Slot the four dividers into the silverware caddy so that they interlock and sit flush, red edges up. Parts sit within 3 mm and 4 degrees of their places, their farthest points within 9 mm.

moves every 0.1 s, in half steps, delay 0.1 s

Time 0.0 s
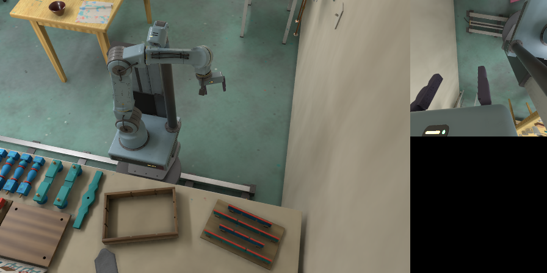C558 R512806503515598489402513487072e424761505

hold
B500503500
B500510500
B500520500
B500531500
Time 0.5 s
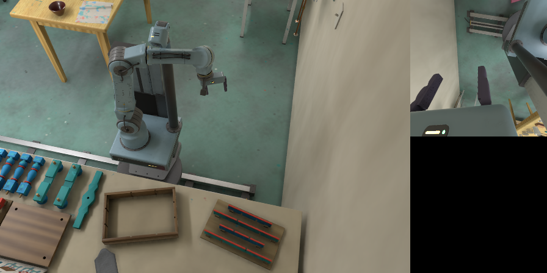C558 R515806503515598489402513487072e425761505

B500540500
B500548500
B500555499
B500559499
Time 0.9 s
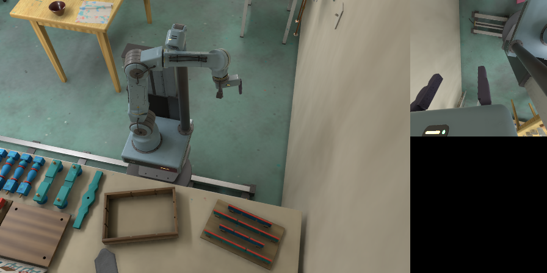C558 R537806498515598489402513487072e448761500

B500562500
B500564500
B499564500
B499563500
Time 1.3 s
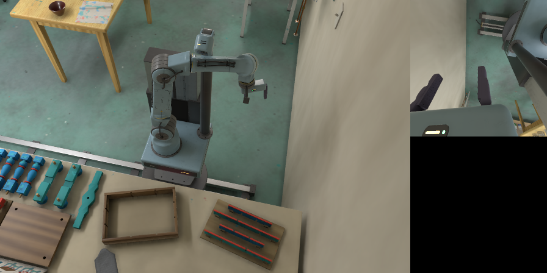C558 R560806492515598489402513487072e468761496

B500561500
B500555499
B500549499
B500542500
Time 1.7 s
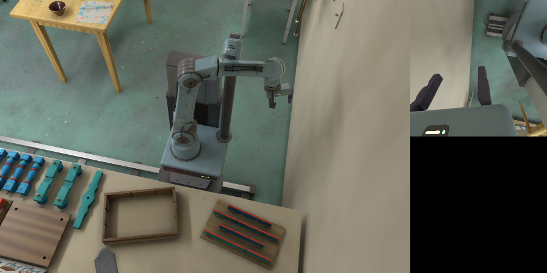C558 R586806487514598489402513487072e494761490

B500533500
B500524500
B500514500
hold
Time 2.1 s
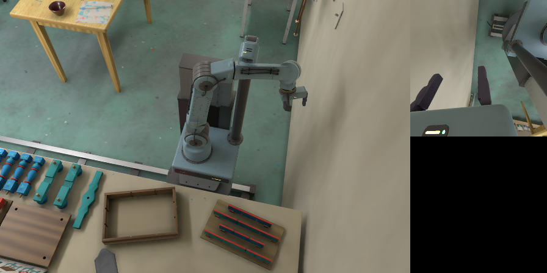C558 R599806484514598489402513487072e510761487

hold
R499500498498500499500 B500500500
R501500490497500497491
R499502473489496493500
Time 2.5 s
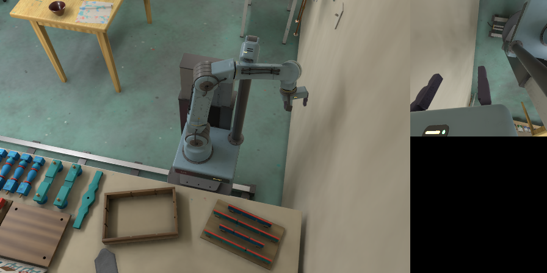C558 R600806483515598487402514487071e510761486

R494502453480494488484
R491510427471490484500
R489518404464488482490
R483528389459484485500
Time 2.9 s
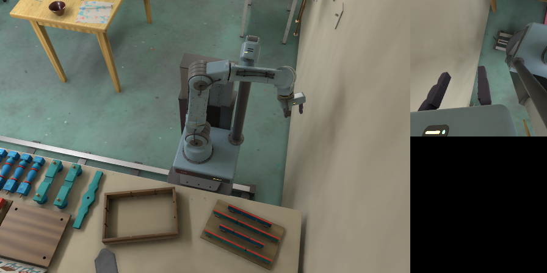C558 R598807471526593473404520478053e505761487

R478536382456482488489
R473544379457480492500
R470548382462480496489
R467552385467480499500
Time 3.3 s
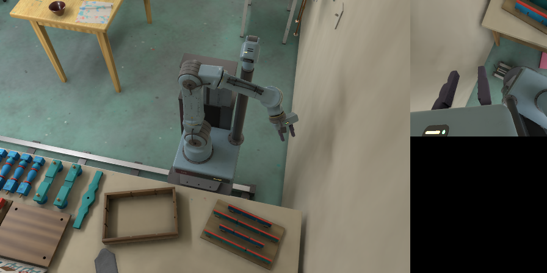C558 R593817442539576448411516457031e496761488

R462552388470480502491
R458554387474480503500
R457554391481482503500
R453554392484482504500
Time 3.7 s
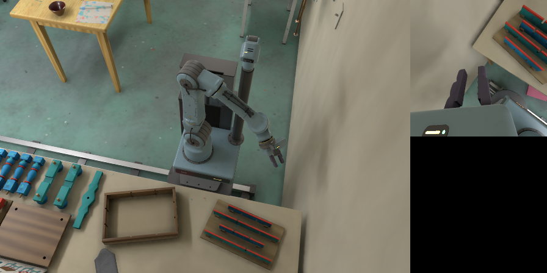C558 R585829417546566441418505442022e498761486

R451554393486480505500
R448556396490480506500
R445554400495480505500
R440554401497478503500
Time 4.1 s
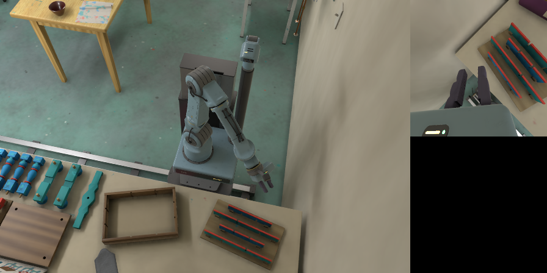C558 R575840397551564443427498432022e506761481

R440554403499476504500e563518422
R439554404499472504500e565526408
R441554413501470502500
R439556421503472503500
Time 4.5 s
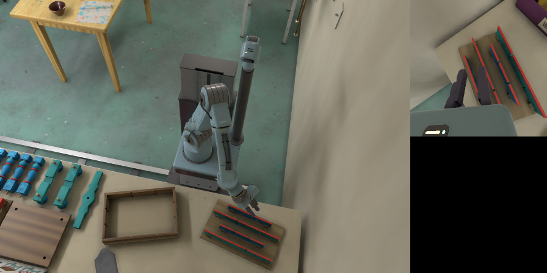C558 R562852376560565453441496419022e519765464

R449554436503474503500
R462548456503480503500
R475546470505486504500
R489534487505492504500
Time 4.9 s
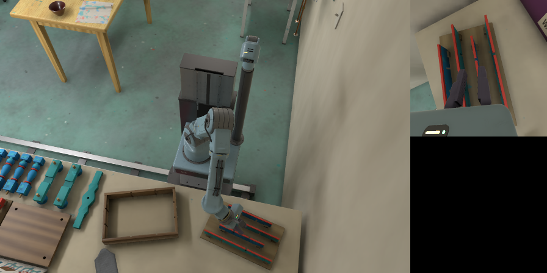C558 R551865362565569468457498410022e525775439

R495524495504496501500
R500512500502498501500
R500508500
hold
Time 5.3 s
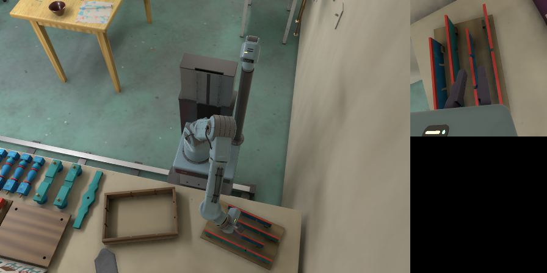C558 R550868361565570471459500409022e525777436

hold
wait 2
R504500501
R509500505
R512500508502502501500
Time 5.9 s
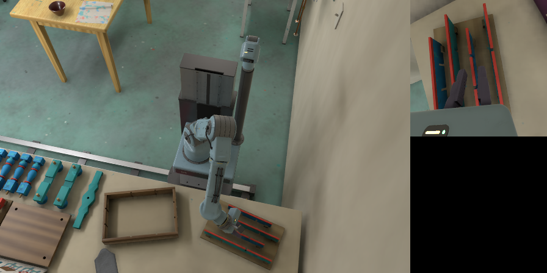C558 R551869362565570470459500409022e526777436

R512506508
R513514506
R507526504501500498500
R503536503
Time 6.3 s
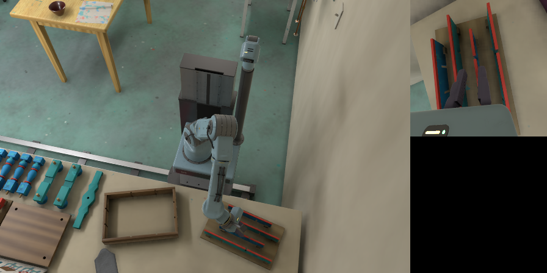C558 R553870363565570470458500409022e527777436

R502538501e517518478
R502536501
R501524502
R501512504
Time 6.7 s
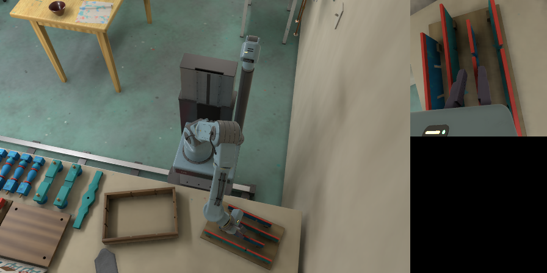C558 R554878364565570471458501409022e530781431

hold
hold
R500500500500500500478
hold
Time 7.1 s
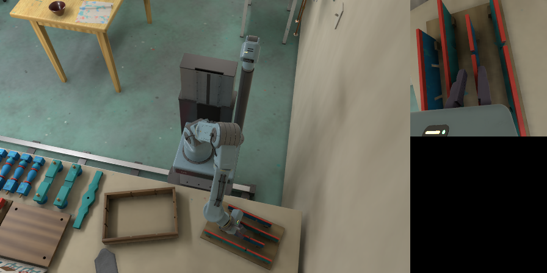C558 R554880364565570471458501409022e530782431

hold
hold
hold
hold
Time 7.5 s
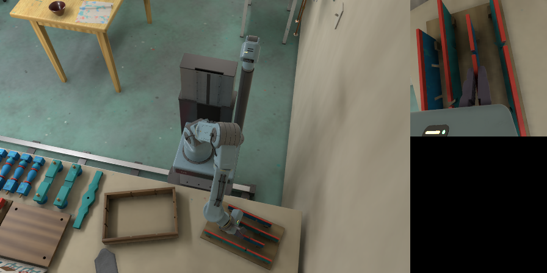C558 R554880364565570471458501409005e530782431

hold
hold
R500496500
R500488500
R500470500
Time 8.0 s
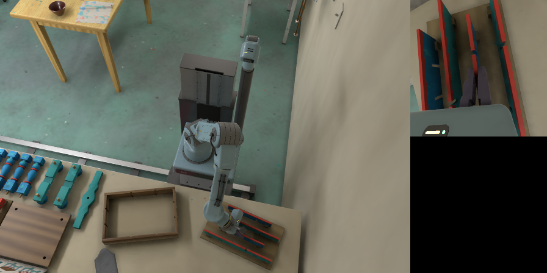C558 R554878364565570471458501409005e530781432

R500452500
R498440499
R496436499
R491448502500502500500
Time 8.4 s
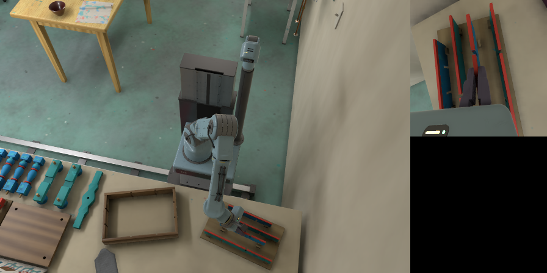C558 R554866364565570471458501409005e526776439

R482462505500506500500
R462480510500512500500
R442494515500518500500
R418498519500526500500
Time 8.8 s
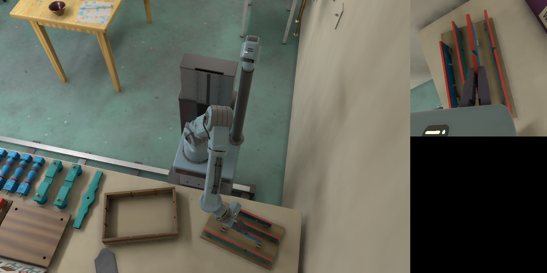C558 R546861366562570465450501413005e521772445

R398500524500532500500
R386500529502534501500e466482532
R382502530502536501500e469484531
R379500531500538500500e465486530
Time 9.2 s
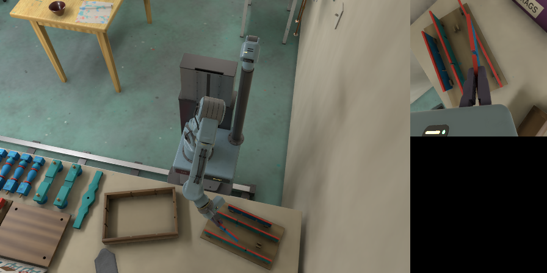C558 R525861371553570453433501426005e515768450

R380500529500536500500
R379500531501536502500
R379500531502538501500
R381500532500538500500
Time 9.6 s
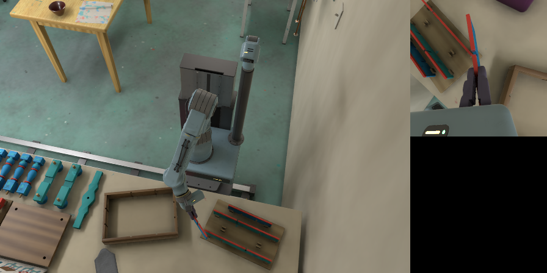C558 R494861379536570438413501451005e506765457

R380502529500536500500
R386500529502534501500
R393500529502534501500e486502492
R410500525499528502500
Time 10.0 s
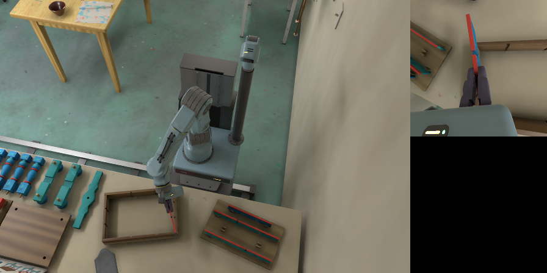C558 R469861385518571431403502476005e501765457

R431502518499522502500
R453500512500514500500
R473502507500508500500
R489508503
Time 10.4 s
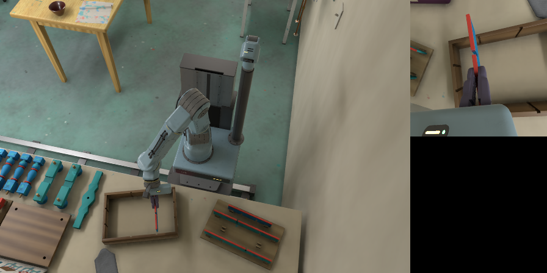C558 R458861388510570430401501487005e499766455

R498512499
R501516498
R500518500
R500514500
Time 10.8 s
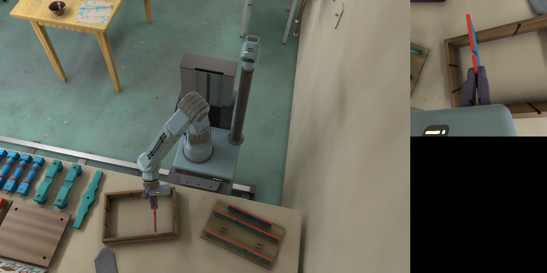C558 R457864388509570430401501489005e499767452

hold
R500502500
hold
hold
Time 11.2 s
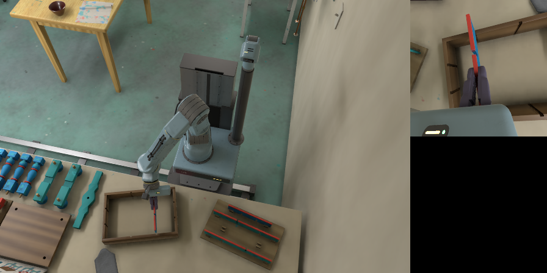C558 R457865388509570430401501488005e499767450

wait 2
R501502498
R501508498
R501514498
R500518500
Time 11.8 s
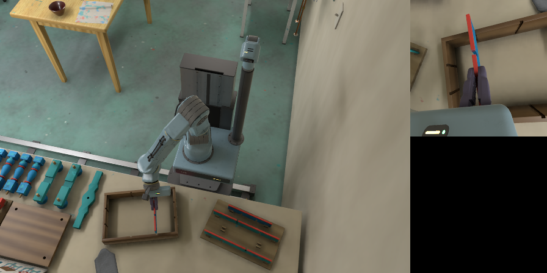C558 R457867387509571430401501488005e499768449

R500516500
R500510500
R502504501
hold
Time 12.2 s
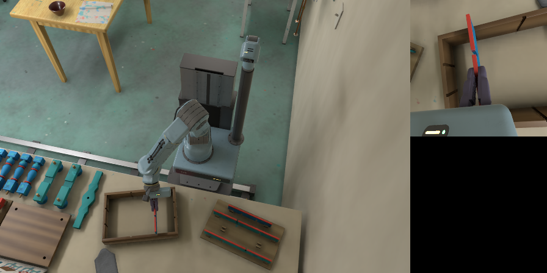C558 R457870388509570430401501488005e498769445

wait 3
R500502500
R500506500
R500514500
R500522500
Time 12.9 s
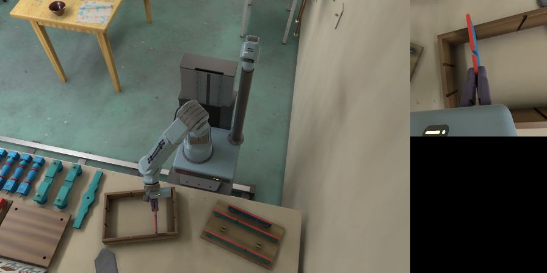C558 R457871387509570430401501488005e498770443

R500532500
R500536500
R500532500
R499526502
